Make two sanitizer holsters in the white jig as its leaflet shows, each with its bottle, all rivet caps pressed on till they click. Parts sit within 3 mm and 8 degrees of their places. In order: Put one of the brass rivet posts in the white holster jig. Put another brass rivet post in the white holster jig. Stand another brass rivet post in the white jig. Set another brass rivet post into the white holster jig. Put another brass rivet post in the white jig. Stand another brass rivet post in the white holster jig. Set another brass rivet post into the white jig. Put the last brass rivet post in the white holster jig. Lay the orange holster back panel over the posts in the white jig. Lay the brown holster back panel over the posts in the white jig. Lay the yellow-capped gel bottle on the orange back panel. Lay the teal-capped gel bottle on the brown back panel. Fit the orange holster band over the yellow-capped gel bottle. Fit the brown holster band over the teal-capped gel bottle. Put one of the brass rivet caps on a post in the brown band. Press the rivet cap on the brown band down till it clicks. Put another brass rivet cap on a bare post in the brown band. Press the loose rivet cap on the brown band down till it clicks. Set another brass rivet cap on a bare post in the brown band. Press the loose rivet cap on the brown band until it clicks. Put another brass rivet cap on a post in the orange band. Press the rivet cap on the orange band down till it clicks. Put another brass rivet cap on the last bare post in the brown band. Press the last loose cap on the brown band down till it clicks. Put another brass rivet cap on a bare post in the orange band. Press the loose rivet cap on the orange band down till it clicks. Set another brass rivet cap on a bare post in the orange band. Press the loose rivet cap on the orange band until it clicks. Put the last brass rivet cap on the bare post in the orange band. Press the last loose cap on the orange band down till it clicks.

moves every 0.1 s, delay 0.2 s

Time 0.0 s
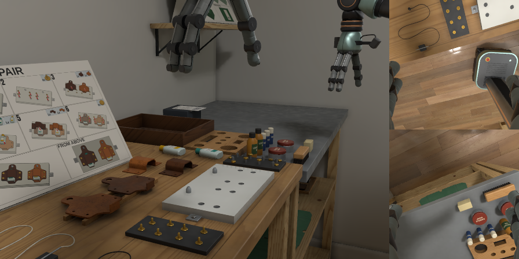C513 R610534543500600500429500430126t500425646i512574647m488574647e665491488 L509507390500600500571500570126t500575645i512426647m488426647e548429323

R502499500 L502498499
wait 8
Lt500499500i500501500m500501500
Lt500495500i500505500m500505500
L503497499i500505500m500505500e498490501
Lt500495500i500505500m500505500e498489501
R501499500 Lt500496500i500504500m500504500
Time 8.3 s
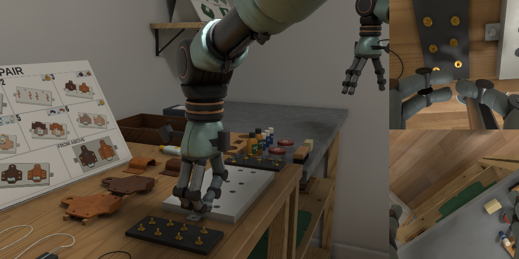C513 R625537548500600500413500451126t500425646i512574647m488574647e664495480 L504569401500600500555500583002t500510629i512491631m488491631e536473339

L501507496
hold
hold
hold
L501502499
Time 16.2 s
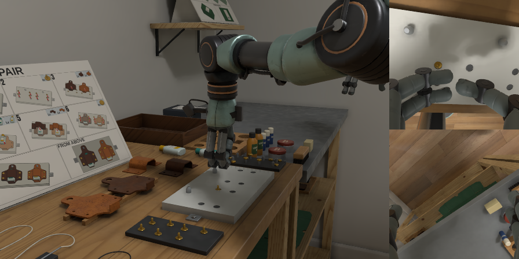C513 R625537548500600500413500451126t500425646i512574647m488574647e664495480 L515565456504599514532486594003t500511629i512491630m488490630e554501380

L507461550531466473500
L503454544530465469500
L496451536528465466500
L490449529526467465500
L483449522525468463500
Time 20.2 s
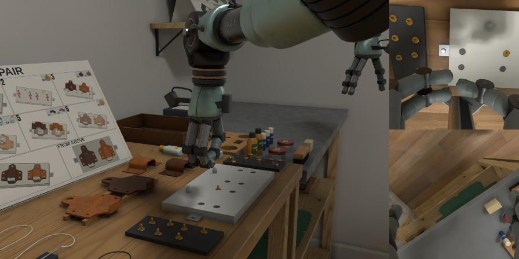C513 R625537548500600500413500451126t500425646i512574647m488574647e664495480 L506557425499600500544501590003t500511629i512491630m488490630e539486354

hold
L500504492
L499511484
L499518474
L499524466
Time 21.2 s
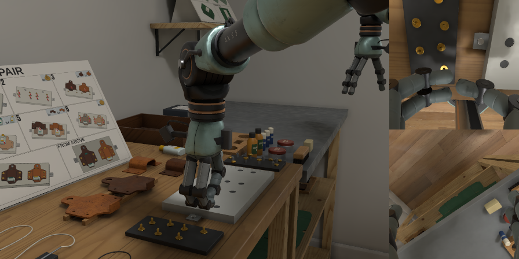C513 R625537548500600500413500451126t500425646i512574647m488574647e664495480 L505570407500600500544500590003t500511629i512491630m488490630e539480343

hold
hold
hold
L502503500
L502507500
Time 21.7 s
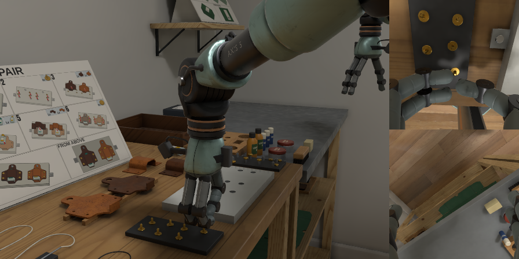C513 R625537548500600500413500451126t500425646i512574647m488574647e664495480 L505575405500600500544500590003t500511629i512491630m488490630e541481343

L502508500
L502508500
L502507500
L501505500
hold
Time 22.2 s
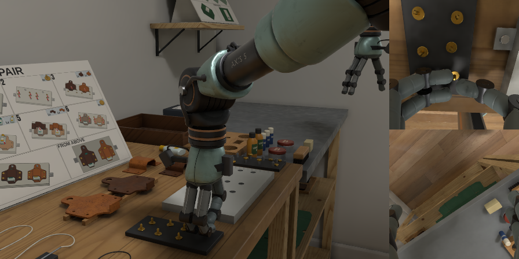C513 R625537548500600500413500451126t500425646i512574647m488574647e664495480 L505579405500600500544500590003t500511629i512491630m488490630e543483345

hold
L501499499
hold
hold
Lt500499500i500501500m500501500
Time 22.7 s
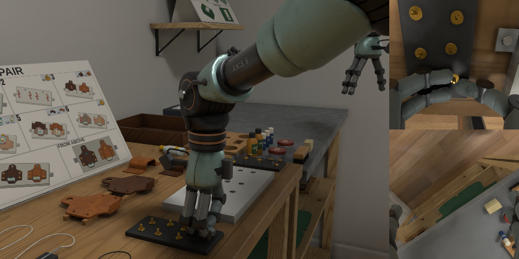C513 R625537548500600500413500451126t500425646i512574647m488574647e664495480 L505580405500600500544500590003t500511629i512491630m488490630e544485346

Lt500495500i500505500m500504500
hold
Lm500505500
Lt500501500i500500499m500499500
L501498499t500501499
L501496499
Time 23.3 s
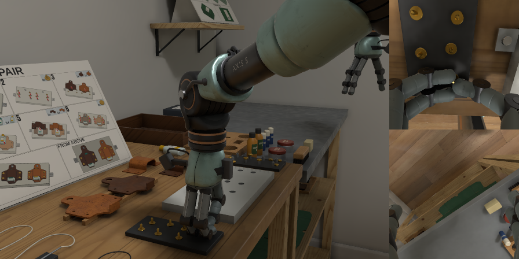C513 R625537548500600500413500451126t500425646i512574647m488574647e664495480 L505580405500600500544500590000t500507630i512493631m488495630e544485346

L501490500t500498500i500502500m500501500
L502482502t500498500
L505480511
L509483523
L513489537
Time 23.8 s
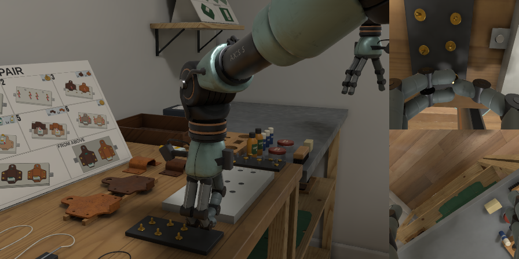C513 R625537548500600500413500451126t500425646i512574647m488574647e664495480 L505575405500600500544500590000t500507629i512493631m488494630e542482344

L516494546
L518498551
L518499551
L517499550
L517499551
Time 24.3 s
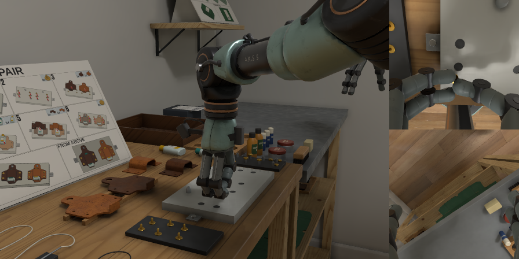C513 R625537548500600500413500451126t500425646i512574647m488574647e664495480 L512571428500600500544500590000t500507629i512493631m488494630e549494357

L517499550
L518499550
L518499551
L517499549
L517500548
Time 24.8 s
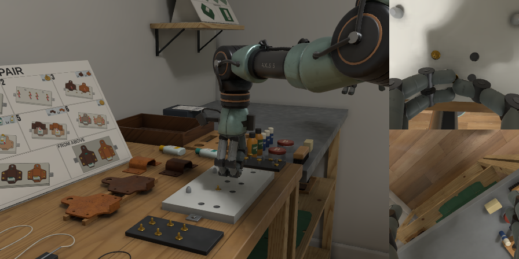C513 R625537548500600500413500451126t500425646i512574647m488574647e664495480 L521571455500600500544500590000t500507629i512493631m488494630e561503385

L515501543
L511504531
L506509516
L503508505
L501503501
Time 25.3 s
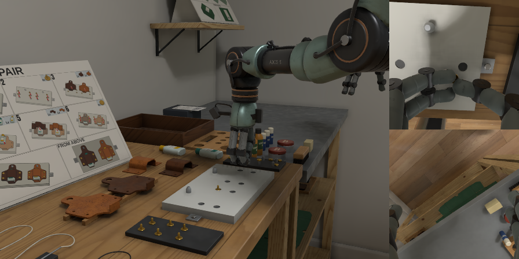C513 R625537548500600500413500451126t500425646i512574647m488574647e664495480 L528573477500600499544501590000t500507629i512493631m488494630e567502408

hold
hold
hold
hold
hold
hold
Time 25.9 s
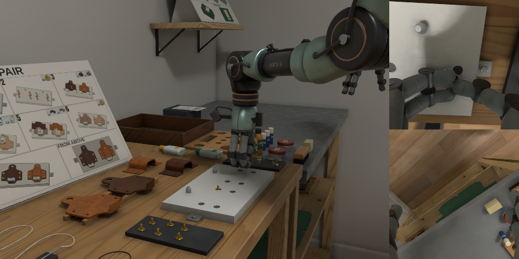C513 R625537548500600500413500451126t500425646i512574647m488574647e664495480 L528575478500600500544500590000t500507629i512493631m488494630e567501410

hold
L499502502
L499505505
L499505504
L500504501
L500504499
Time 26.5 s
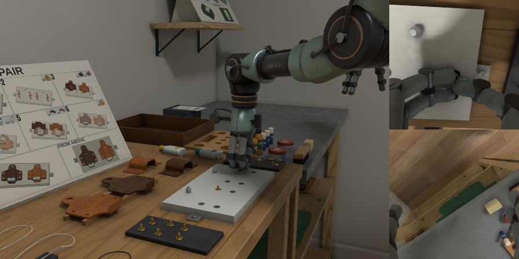C513 R625537548500600500413500451126t500425646i512574647m488574647e664495480 L528577480500600500544500590000t500507629i512493631m488494630e567501411

L501504498
hold
hold
hold
Li500501499
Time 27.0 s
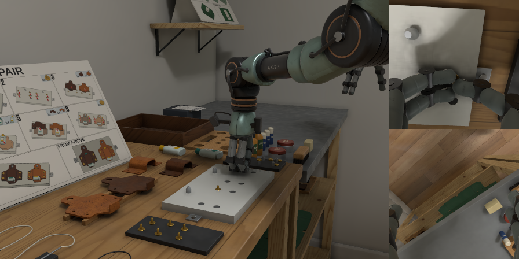C513 R625537548500600500413500451126t500425646i512574647m488574647e664495480 L528578480500600500544500590000t500507629i512494631m488494630e566500412

Lt500499500i500501500
Lt500501500i500499500m500499500
Lt500503500i500498500m500497500
Li500497500
hold
hold
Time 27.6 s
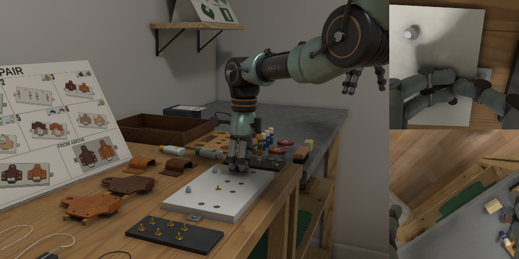C513 R625537548500600500413500451126t500425646i512574647m488574647e664495480 L528578480500600500544500590000t500509629i512493630m488493630e566500412

L500498499
L500495499t500502501i500498501m500499501
L500489497t500501501i500499501
L498485493
L493486482500501500500m500499500
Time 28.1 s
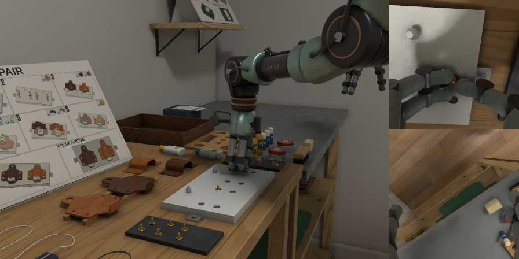C513 R625537548500600500413500451126t500425646i512574647m488574647e664495480 L528577480500600500544500590003t500510629i512490630m488491630e566500412

L488491470500502500500
L483495459500503500500
L481498453500504500500
L480499451500504500500
L481499453500505500500
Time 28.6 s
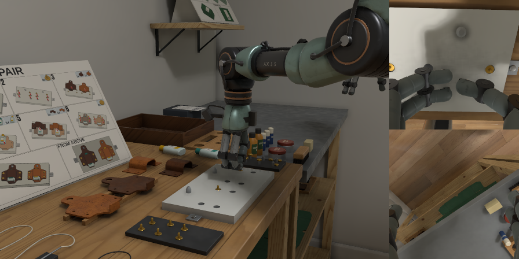C513 R625537548500600500413500451126t500425646i512574647m488574647e664495480 L522572466500600500547500588003t500511630i512490631m488490631e564503400

L481499453500505500500
L481500453500505500500
L480499452500505500500
L481499453500505500500
L480499451500505500500
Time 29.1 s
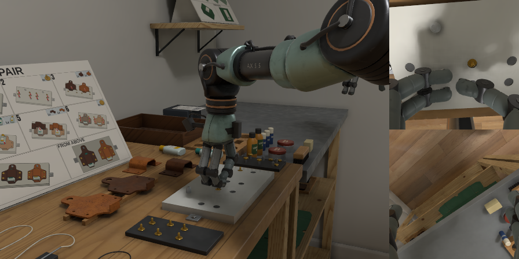C513 R625537548500600500413500451126t500425646i512574647m488574647e664495480 L511573440499600500555500584003t500511630i512490631m488490631e554501376

L481499452500505500500
L481499452500505500500
L481499453500505500500
L482499456500504500500
L485501461
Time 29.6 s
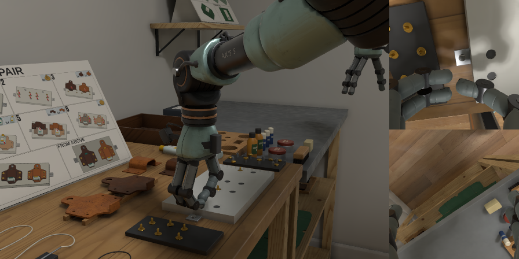C513 R625537548500600500413500451126t500425646i512574647m488574647e664495480 L501572414500600500562500578003t500511630i512490631m488490631e542488353

L490504473499501500500
L495507485
L498505494500501500500
hold
hold
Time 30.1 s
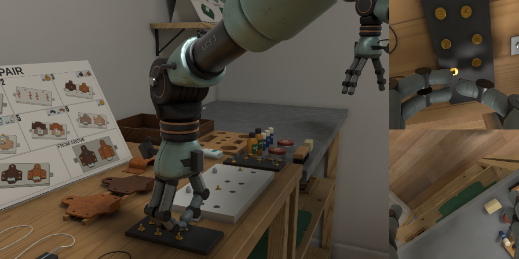C513 R625537548500600500413500451126t500425646i512574647m488574647e664495480 L494575399500600500565500576003t500511630i512490631m488490631e536477344

hold
hold
hold
L502498500
hold
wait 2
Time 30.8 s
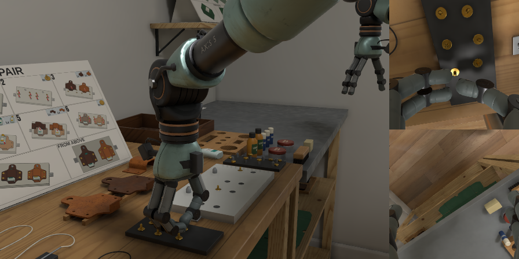C513 R625537548500600500413500451126t500425646i512574647m488574647e664495480 L494575399500600500565500576003t500511630i512490631m488490631e536477344

L503503499
L503506499
L503507500
L502508500
L501507499
L501505499
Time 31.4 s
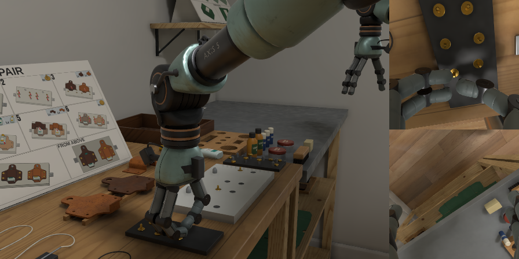C513 R625537548500600500413500451126t500425646i512574647m488574647e664495480 L495577399500600500565500576003t500511630i512490631m488490631e538479345

hold
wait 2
Li500501500m500501500
Lt500495500i500505500m500505500
hold
Lt500498500i500501500m500502500
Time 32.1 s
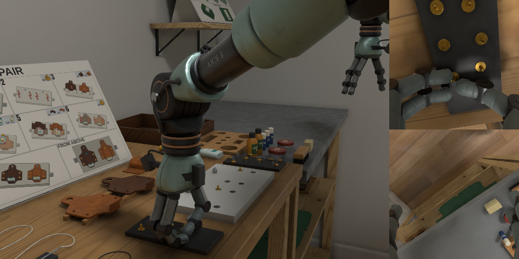C513 R625537548500600500413500451126t500425646i512574647m488574647e664495480 L495580399500600500565500576003t500510629i512490631m488490631e539481346

Lt500501499i500500499m500499499
hold
Lt500499499i500502499m500500499
L501497500t500499500i500502500m500501500
L501495500
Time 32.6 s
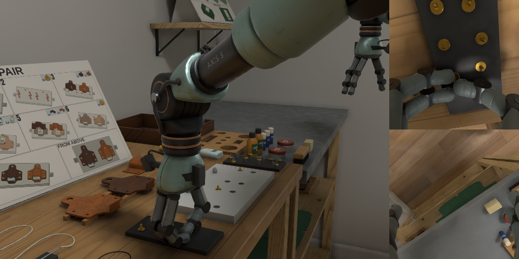C513 R625537548500600500413500451126t500425646i512574647m488574647e664495480 L495580399500600500565500576000t500508629i512492630m488493630e539481346

L501490500
L501484500
L506481507500499500500
L512482519
L518488531500498500500
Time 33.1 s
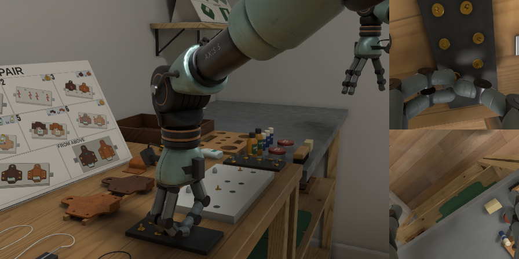C513 R625537548500600500413500451126t500425646i512574647m488574647e664495480 L495576399500600500565500576000t500508629i512493631m488494630e537478344

L523494540500497500500
L526498544500496500500
L526499545500495500500
L526499546500494500500
L526499546500495500500
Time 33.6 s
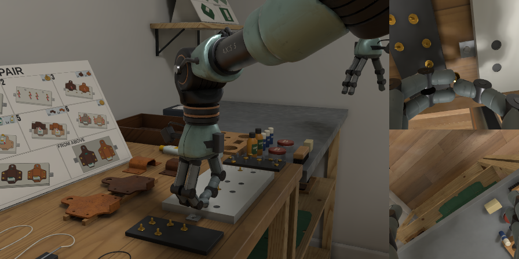C513 R625537548500600500413500451126t500425646i512574647m488574647e664495480 L503571414500600500562500578000t500508629i512493631m488494630e543487351

L526499546500495500500
L526499544500495501500
L526499545500494501500
L525499544500494500500
L526499545500495500500
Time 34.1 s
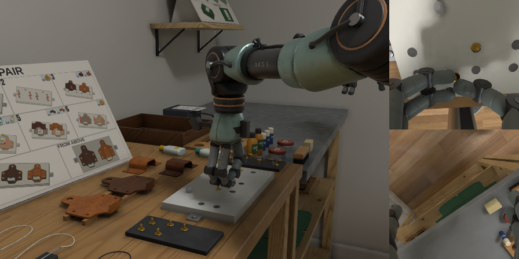C513 R625537548500600500413500451126t500425646i512574647m488574647e664495480 L516571439500600500554500584000t500508629i512493631m488494630e558501374

L526499545500496500500
L524500542501496500500
L523501540501496500500
L517504528
L510508517
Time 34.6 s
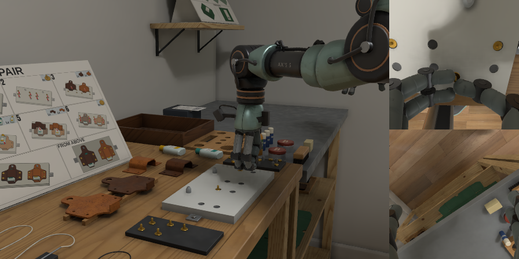C513 R625537548500600500413500451126t500425646i512574647m488574647e664495480 L529571463500600499546501589000t500508629i512493631m488494630e571504397

L504508506
hold
L500500499
hold
hold
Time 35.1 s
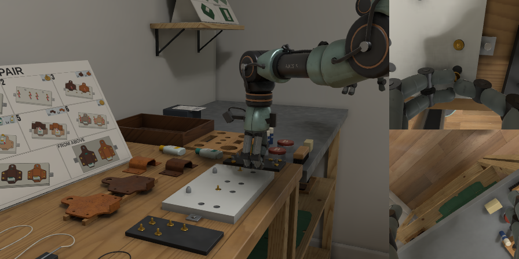C513 R625537548500600500413500451126t500425646i512574647m488574647e664495480 L536575475500600500544500590000t500508629i512493631m488494630e574503406

hold
hold
L500499498
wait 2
L500499499
hold
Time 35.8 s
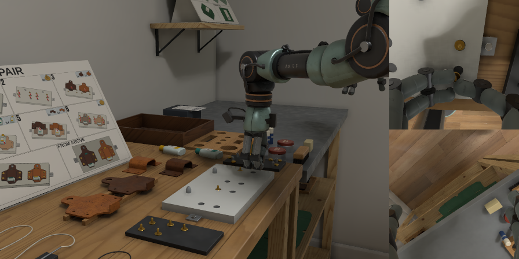C513 R625537548500600500413500451126t500425646i512574647m488574647e664495480 L536575475500600500544500590000t500508629i512493631m488494630e574503405

L500500500
L500503502
L501505503
L501505502
L500504501
L500503500
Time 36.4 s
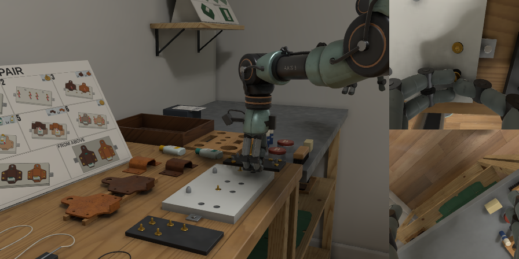C513 R625537548500600500413500451126t500425646i512574647m488574647e664495480 L535576475500600500544500590000t500508629i512493631m488494630e573503407

L500503499
hold
L500500499
hold
hold
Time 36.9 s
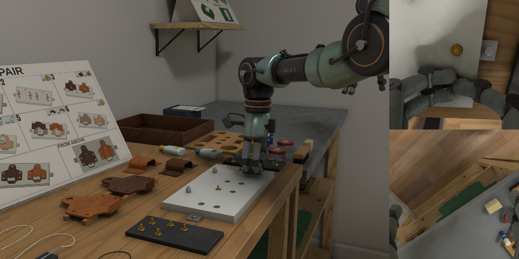C513 R625537548500600500413500451126t500425646i512574647m488574647e664495480 L535578476500600500544500590000t500508629i512493630m488494630e573503407

hold
Li500501500
Lt500501500i500499500m500499500
Lt500502500i500498500m500498500
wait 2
Lm500499500
L501497499t500502501i500498501
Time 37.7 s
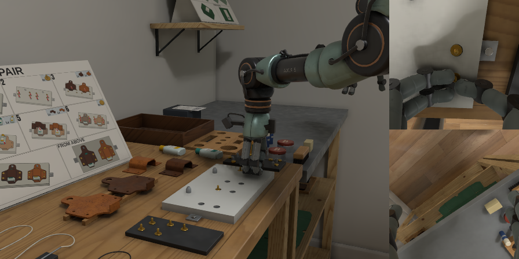C513 R625537548500600500413500451126t500425646i512574647m488574647e664495480 L535578476500600500544500590000t500509629i512492630m488493630e573503407

L500494499
L499489497t500501500m500499500
L497486492
L490487481m500499501
L483492468m500499501
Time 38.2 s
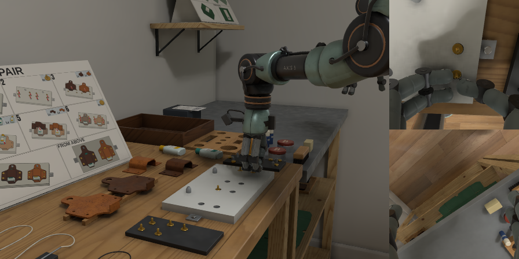C513 R625537548500600500413500451126t500425646i512574647m488574647e664495480 L535575475500600500544500590003t500511629i512490631m488492630e573503407

L478496459
L475498455500499500500
L474499453
L474499453
L475499454
